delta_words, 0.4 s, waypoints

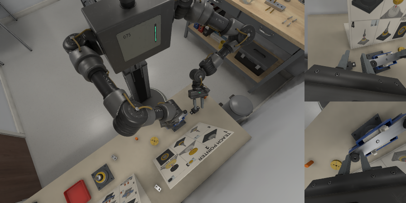R 64 907 219, 0 100 0, 97 0 24, 28. L 264 860 323, 14 71 -70, -98 0 -20, 35. Base. Camera 1837, -4 92 39, 100 4 0

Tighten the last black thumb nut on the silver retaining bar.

R right 0 cw 7 close 28 L right 0 B500500500
